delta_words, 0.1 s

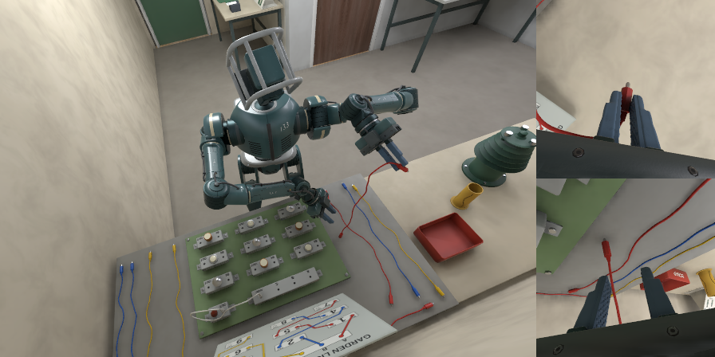R 182 893 452, 61 76 -22, 34 0 94, 36. L 315 531 418, 50 34 -79, 58 -82 2, 12. Base. Camera 1005, -7 80 59, 100 9 0

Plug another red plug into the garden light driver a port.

R right 1 down 2 tipaway 0 L down 14 tipaway 0 close 12
